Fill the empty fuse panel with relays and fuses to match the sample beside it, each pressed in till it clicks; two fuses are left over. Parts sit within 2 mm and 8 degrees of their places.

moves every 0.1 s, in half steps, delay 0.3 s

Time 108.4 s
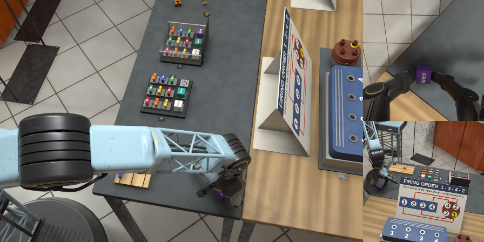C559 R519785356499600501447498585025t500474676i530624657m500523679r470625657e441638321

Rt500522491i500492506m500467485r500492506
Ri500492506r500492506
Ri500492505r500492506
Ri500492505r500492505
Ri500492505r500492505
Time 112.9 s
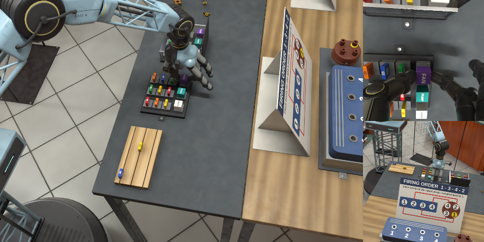C559 R488778467503600500598497480021t500477675i530594676m500521677r470602674e410641411

R500516500
R500518500
R499522499
R500522497
R500520497
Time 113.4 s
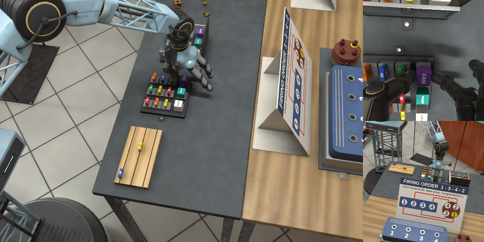C559 R488780467503600500598497480021t500477675i530594676m500521677r470602674e410642412

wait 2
R500508500
R500504500t500516494m500475489r500504497
R500500500t500506498m500491497r500502499
R501496499t500499500m500500501r500501500
R501484499m500501500
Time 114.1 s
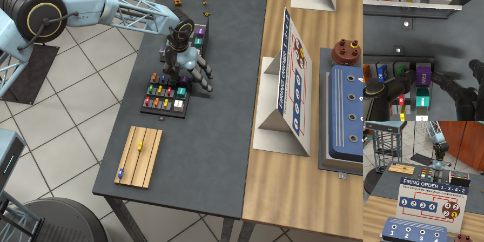C559 R488781467503600500598497480021t500477675i530594676m500521677r470602674e411643412

R500468497m500499500
R494442495m500499499r500499500
R488424489t500498500i500506498m500502500r500504498
R475416480t500493500i500514493m500507500r500513492
R463416469t500489500i500517491m500511500r500515490
